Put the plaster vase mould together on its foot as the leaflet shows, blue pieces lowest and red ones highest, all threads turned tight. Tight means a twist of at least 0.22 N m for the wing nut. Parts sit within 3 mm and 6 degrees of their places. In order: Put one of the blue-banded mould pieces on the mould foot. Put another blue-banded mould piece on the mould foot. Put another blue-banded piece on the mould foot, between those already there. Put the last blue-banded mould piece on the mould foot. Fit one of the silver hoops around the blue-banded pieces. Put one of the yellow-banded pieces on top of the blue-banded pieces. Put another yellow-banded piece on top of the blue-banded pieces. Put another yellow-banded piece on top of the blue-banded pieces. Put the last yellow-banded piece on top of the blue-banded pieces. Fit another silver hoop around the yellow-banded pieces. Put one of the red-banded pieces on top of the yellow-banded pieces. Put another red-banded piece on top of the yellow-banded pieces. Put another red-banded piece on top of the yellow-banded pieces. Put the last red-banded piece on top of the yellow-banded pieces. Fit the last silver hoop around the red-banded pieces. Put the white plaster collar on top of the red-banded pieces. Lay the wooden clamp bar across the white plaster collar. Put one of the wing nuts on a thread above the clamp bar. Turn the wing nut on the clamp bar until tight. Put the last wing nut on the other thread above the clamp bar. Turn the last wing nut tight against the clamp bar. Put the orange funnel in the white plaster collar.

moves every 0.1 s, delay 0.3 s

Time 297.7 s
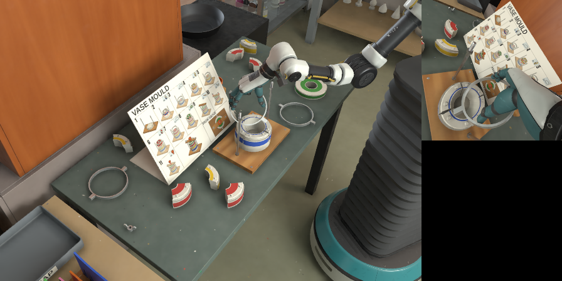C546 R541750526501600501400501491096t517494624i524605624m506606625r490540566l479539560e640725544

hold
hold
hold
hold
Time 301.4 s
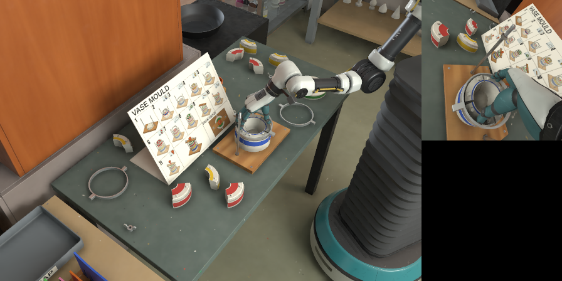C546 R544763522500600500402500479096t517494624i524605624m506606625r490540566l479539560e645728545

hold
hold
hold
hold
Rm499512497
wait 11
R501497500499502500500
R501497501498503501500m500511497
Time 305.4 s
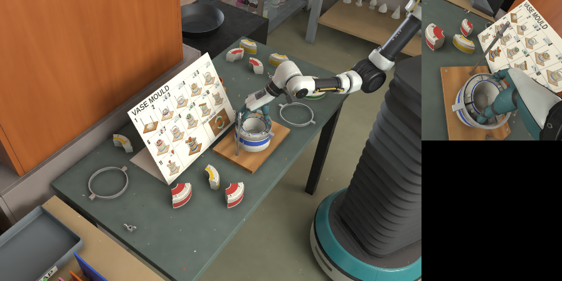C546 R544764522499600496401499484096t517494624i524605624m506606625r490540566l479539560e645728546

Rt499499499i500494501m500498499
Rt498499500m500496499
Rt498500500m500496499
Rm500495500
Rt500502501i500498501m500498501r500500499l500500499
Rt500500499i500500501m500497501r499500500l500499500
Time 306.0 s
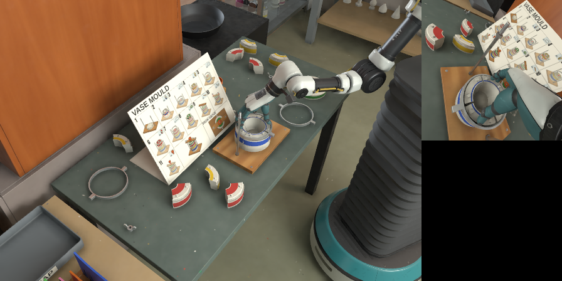C546 R544763522499600496401498484093t515494624i524600625m506603625r490540566l479539560e645728546

Rt500501500i500498500m500497500r500500499
Ri500498500r500500498l500500498
Rt500499500i500501500m501500500r500500501l500501500
Ri500502500m500501500r500500501l500500501
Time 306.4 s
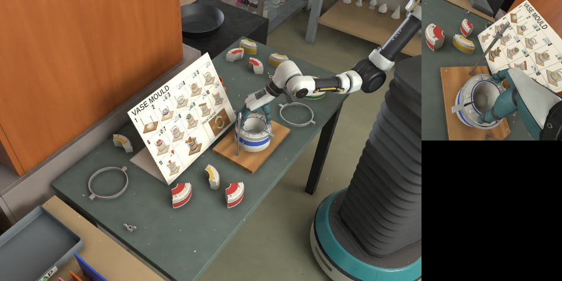C546 R544763522499600496401499484088t515495625i524598626m506599625r490540566l479539559e645728546

Rm500501500
hold
hold
hold
R501499500
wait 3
R502488499t500510500i500491500m500489500
R501478500t500511500i500489500m500488500
R498470502500501500500t500510500i500490500m500488500
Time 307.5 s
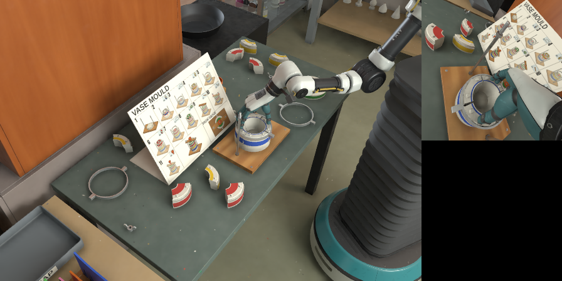C546 R544764522499600496401499484090t515495625i524599626m506599625r490540566l478539560e645728546

R495472505500503499500t500510500i500490500m500488500
R490477510501506498500t500510500i500490500m500489500
R485486516501508498500t500510500i500491500m500495500
R481496527501513498500t500502500i500496500m500497500
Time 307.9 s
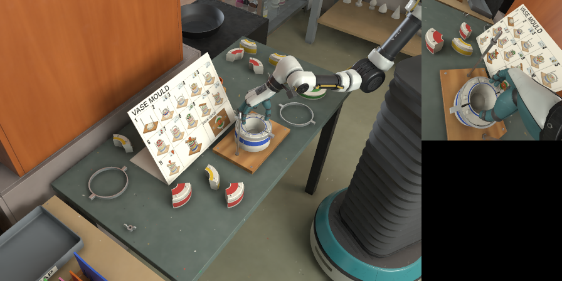C546 R544757523499600496401498485069t515505625i524589626m506588625r490540566l478539560e644728546

R480503536500517499500t500502500i500497500
R485502541500520501500i500497499m500498499l501500499
R493497542501522502500t500508499i500494499m500495499r500500498l501501498
R504489548501525504500t500503500i500499500m500498500r500500499l501500500
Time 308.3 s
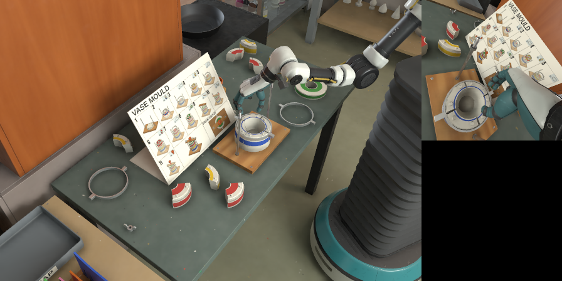C546 R537752531502600497400502499049t515514625i524578626m506578625r490540566l478539560e636723550

R512483555502528505500t500500499i500502501m500501501r500500501l500500501
R520481562503530505500t500497500i500503500r500500501l500500501
R523481563503530504500
R524486565503529502500
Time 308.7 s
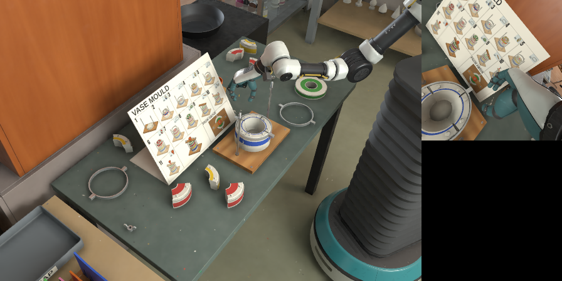C546 R534751547499600497404499526040t515519624i524574625m506575625r490540565l479539559e635723556

R523492567503528500500
R523500566501527497500
R524505566500527496500
R526510565499527496500
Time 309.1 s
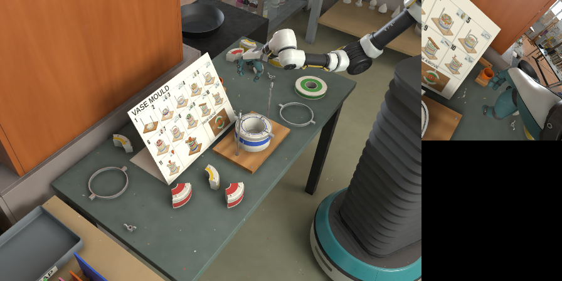C546 R542745572492600502422493563046t515516624i524577625m506577626r490540566l479539560e640725571

R527514563498527496500
R530518561498528497500
R534520559498529498500
R538521556498530499500
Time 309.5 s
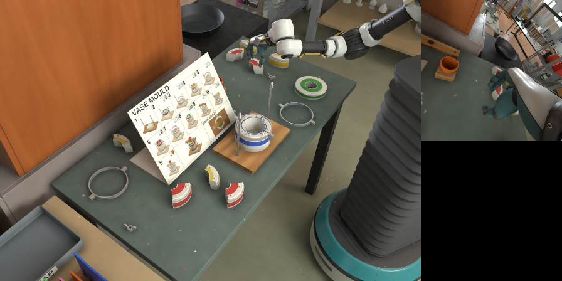C546 R552748602499600504455496589046t515516624i524577625m506577626r490540566l479539560e643719593

R540521554499531500500
R542521551500532501500
R541520547501532502500
R534515538501527502500
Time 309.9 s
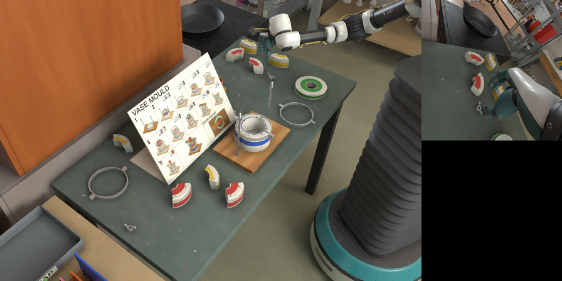C546 R566757626502600500493500600046t515516624i524577625m506577626r490540566l479539560e649711609

R525510528501520501500
R514504515500510500500
R506500505500504500500
hold
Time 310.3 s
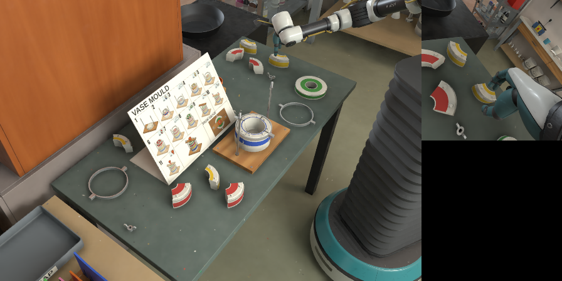C546 R581765644500600500533500594046t515516624i524577625m506577626r490540566l479539560e654704618

R500498498
hold
R501506498
R501518497
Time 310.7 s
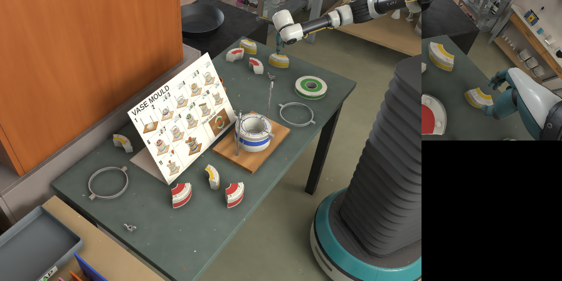C546 R583766647500600500539500592046t515516624i524577625m506577626r490540566l479539560e654703619

R501527497
R501530497
R501526498
R501520498
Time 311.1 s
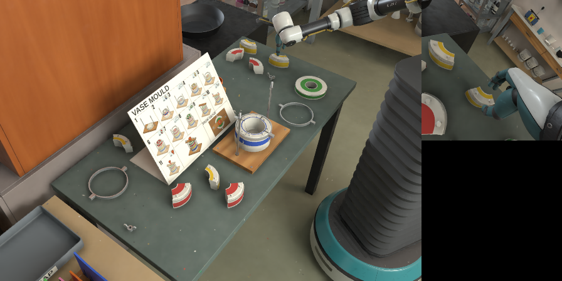C546 R583771646500600500539500592046t515516624i524577625m506577626r490540566l479539560e653709615

R500512499500500500500
R501505499
hold
hold
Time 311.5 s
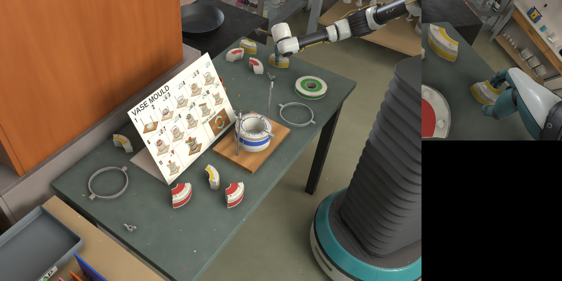C546 R583780646500600500539500592046t515516624i524577625m506577626r490540566l479539560e652713609

Rt500513500i500489500m500487500
hold
Rt500512500i500488500m500487499
Rt500500499i500501500m500499499
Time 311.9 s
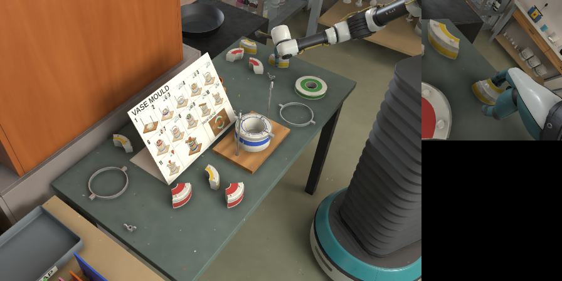C546 R583782646500600500539500592046t515516624i524577625m506577626r490540566l479539560e652714608

Rt500507498i499499499m500498498r500500498l500500499
Rt501515495i499496498m500495497r500500497l500500497
Rt502518495i499492498m500492497l501500497
Rr500500497
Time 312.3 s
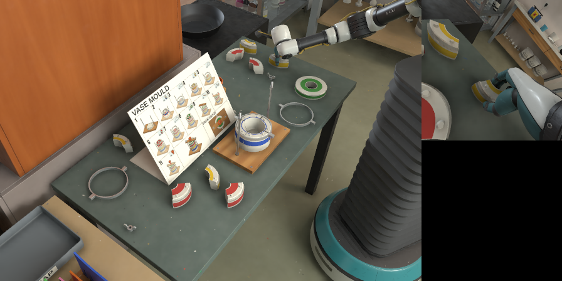C546 R583782646500600500539500592028t515525625i524567626m506567626r490540566l479539560e652714608

Rt501517495i499490497m499489496r500500497l501501498
Rl500500498
Rr500500497l500500498
Rt501518495i499491498m500491497r500500497l500500498
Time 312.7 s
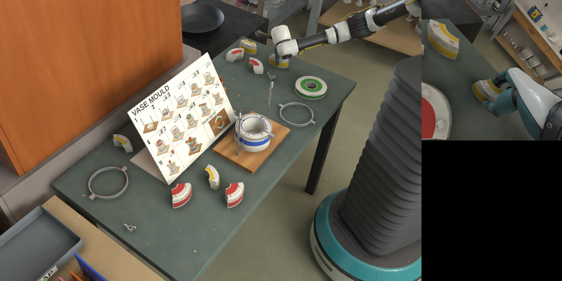C546 R583782646500600500539500592025t516527624i523568625m507567625r490540563l479539557e652714608

hold
Rr500501498l500501498
hold
R500497499
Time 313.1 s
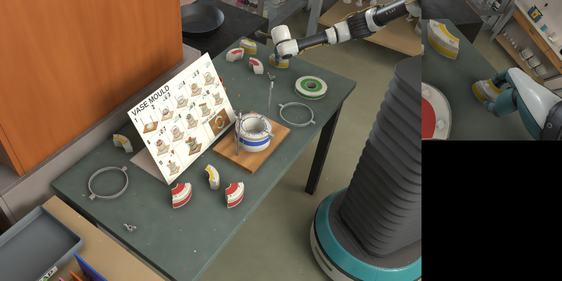C546 R583782646500600500539500592025t515527624i523568625m506566625r490540559l479540554e652714608

Rr499501498l500501499
hold
hold
R500487499r500502499l500501499
R499477497500499500500
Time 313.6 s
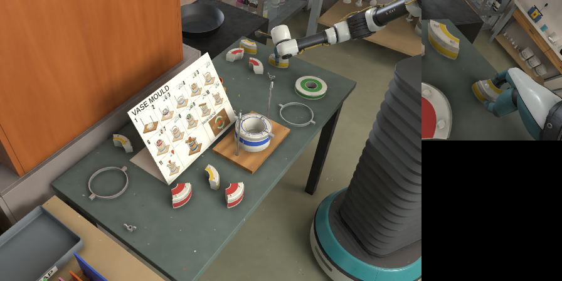C546 R583782646500600500539500592025t515527624i523567625m507566625r490541557l478541552e652714608

R494468491501495500500
R489467482501489500500
R479463468501481500500
R472462456500474500500
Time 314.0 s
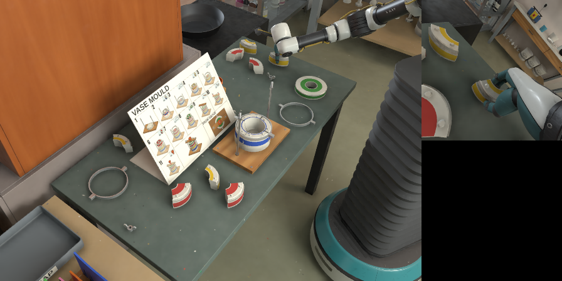C546 R582777645500600500538500592025t515527624i523567625m507566625r490543556l478542551e653711612

R468464447500469500500
R468467443500466500500
R469469440500466501500
R472471438499466501500
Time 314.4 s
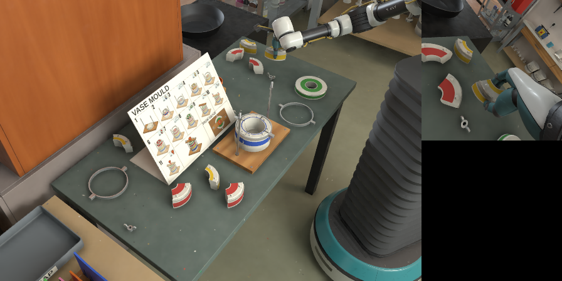C546 R573763632500600501510499599025t515527624i523567625m507566625r490543556l478542551e652712611

R478475435498466499500
R483479433498467497500
R483482431499468496500
R481484431500469496500
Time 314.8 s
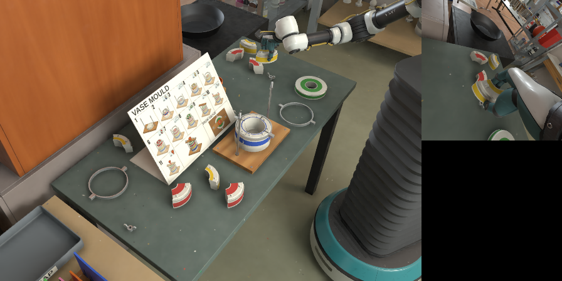C546 R561751608499600500464499593025t515527624i523567625m507566625r490543556l478542551e649718600

R476485432502470496500
R472485433504470497500
R470486433505470498500
R473487434505470499500
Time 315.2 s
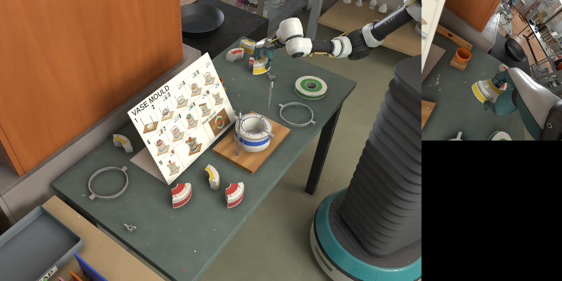C546 R554745581504600500428503569025t515527624i523567625m507566625r490543556l478542551e642725578

R483489438503471501500
R494492445501473502500
R507497451499476502500
R518501454497477501500
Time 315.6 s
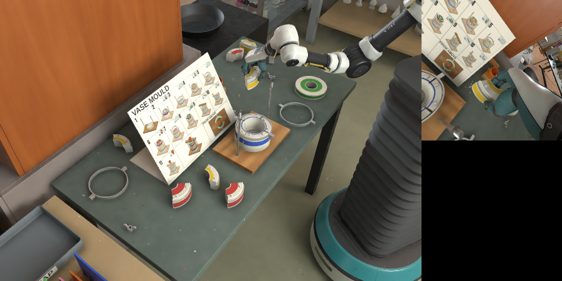C546 R543740555506599509406502534025t515527624i523567625m507566625r490543556l478542551e635723555

R529506457495478500500
R535510461493480500500
R532513471494485499500
R524513481496490499500
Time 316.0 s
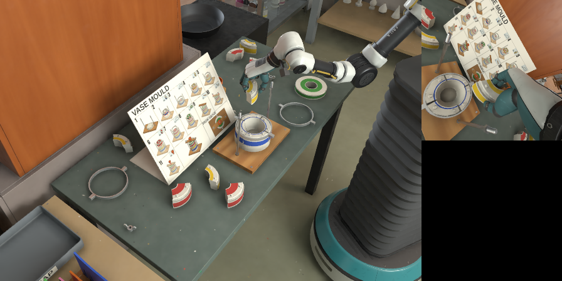C546 R546740535501600508400501501025t515527624i523567625m507566625r490543556l478542551e641726546

R513508491
hold
R501499500499500500500
hold
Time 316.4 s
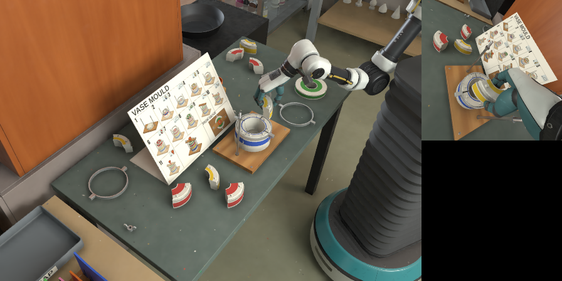C546 R557745524501600502402501482025t515527624i523567625m507566625r490543556l478542551e650730544

hold
hold
hold
hold
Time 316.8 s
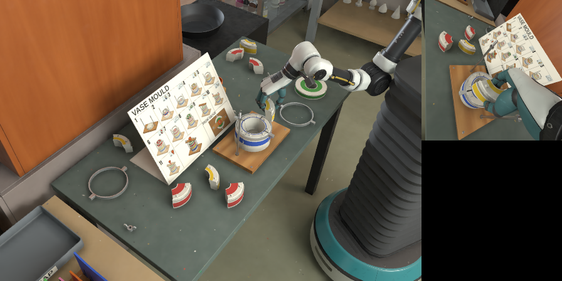C546 R557746524501600501402501482025t515527624i523567625m507566625r490543556l478542551e650731545

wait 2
R501503500
R501509501501501500500
R502515501
R502517500
R501517500
R501516500
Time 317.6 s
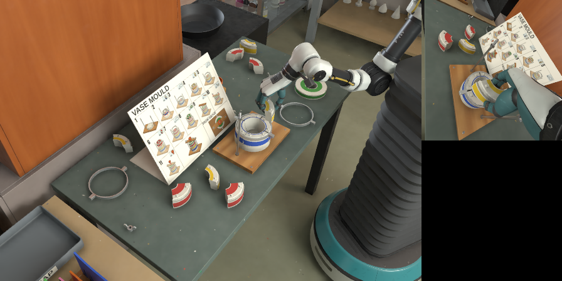C546 R557748524501600501402501482025t515527624i523567625m507566625r490543556l478542551e651731545

R501512500
R501508499
R501504499
R501502499
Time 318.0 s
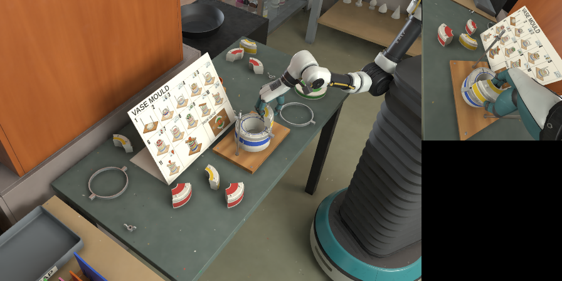C546 R557756524501600502402501482025t515527624i523567625m507566625r490543556l478542551e654732546

R502502500
R502502500
R501503500
R501503499
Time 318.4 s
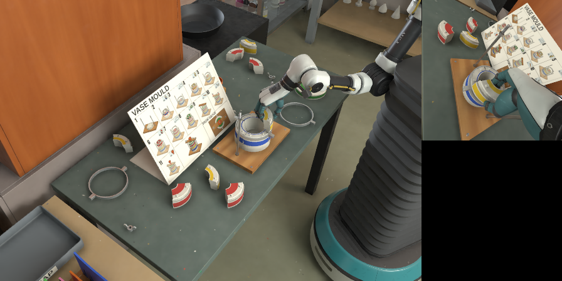C546 R557758524501600501402501482025t515527624i523567625m507566625r490543556l478542551e654732546

R501502499
R502501499
hold
hold
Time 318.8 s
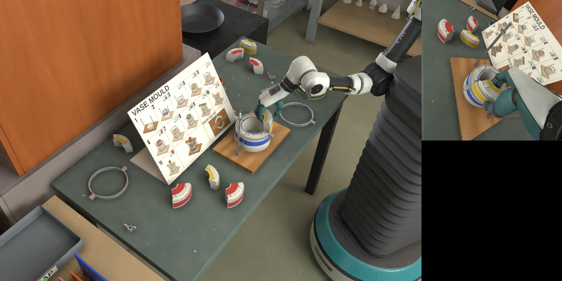C546 R557760524501600501402501482025t515527624i523567625m507567625r490543556l478542551e655733547

Rt500514497i500493499m499493498
Rt500505499i500498499m500498499
Rt500499500i500501500m500501500
Rt500497500i500503500m500503500
Rt500495500i500505500m500505500
Rt500493500i500507500m500507500r500498504l500498503
Rt500495500i500504500r500499504l501497505
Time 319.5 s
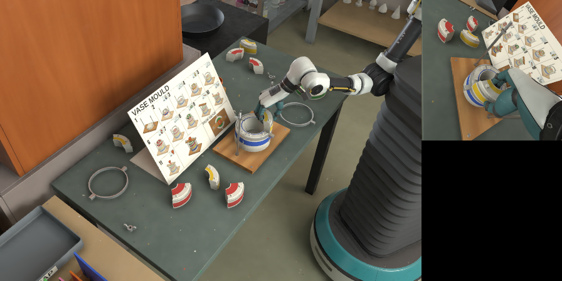C546 R557760524501600501402501483027t515526624i523568625m507567625r490543556l478542551e655733547

Rm500503500r500498507l501497505
Rl501499504
Rr500500504l500500504
Rr500500502
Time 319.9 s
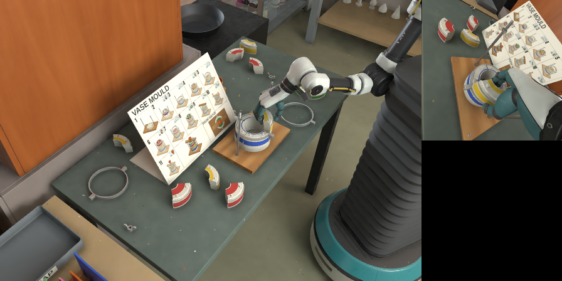C546 R557761524501600502402501482040t515519624i523575625m507575625r490542559l478540554e655733547

Rr500500502
hold
Rr500500502
R501494500
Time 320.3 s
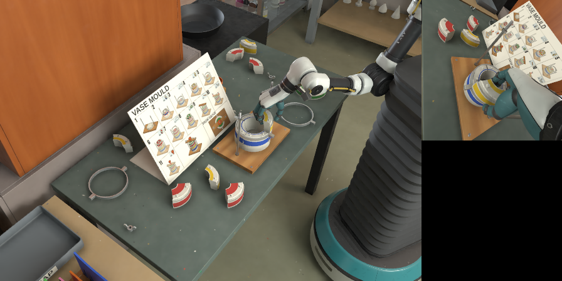C546 R557761524501600501402501482041t515519624i523575625m507575625r490541564l478539559e655733546

R501485500
R501475500t500497500i500502500m500502500
R501469501
R501468505500502500500
R502470512500504500500
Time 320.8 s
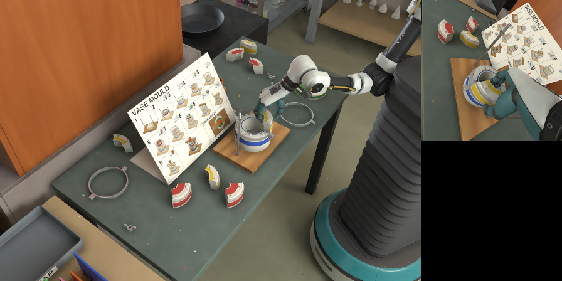C546 R557756525501600501402501482042t515519624i523575625m507575625r490541566l478539559e654732546

R503474520500505500500
R503477524501506500500
R504479528501507500500
R504481532501509500500
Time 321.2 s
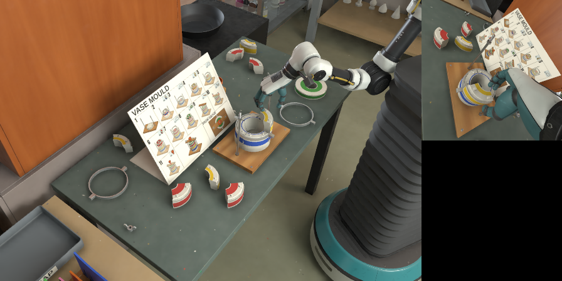C546 R557745529501600501401501487046t514516624i523576625m507577625r490541566l478539559e650731549

R505483539501510500500r500499500
R505485544501512500500
R505489549501513500500
R505496550501513500500
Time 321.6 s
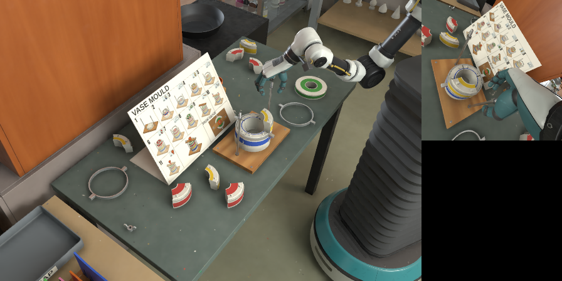C546 R558738542501600502400501498046t514516624i523576625m507577625r490541566l478539559e648731560

R506502547501512499500
R505504538501510499500
R503503525501507500500
R502501511
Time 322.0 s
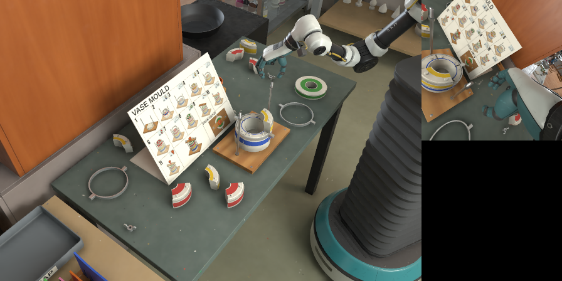C546 R560736560501600503401501514046t514516624i523576625m507577625r490540566l478539559e648729576

hold
hold
hold
R500499499
